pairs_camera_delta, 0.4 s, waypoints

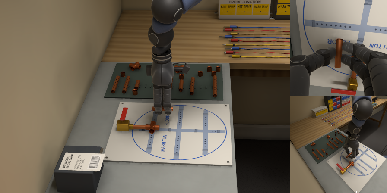R 62 31 1580, 6 82 57, -9 57 -82, 9, tips 0 -16 176, 15 16 177, -15 15 178. Base. Camera 913, -5 -85 -52

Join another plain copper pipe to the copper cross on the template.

position x=+28 y=+50 z=-36 rotation rx=-3.5 ry=+1.3 rz=+0.3 grip=-9 thumb thumb_x=+0 thumb_y=+16 thumb_z=-7 index index_x=+0 index_y=-12 index_z=-4 middle middle_x=+0 middle_y=-14 middle_z=-5 | base forward=+0 left=+0 turn_left=+0.0
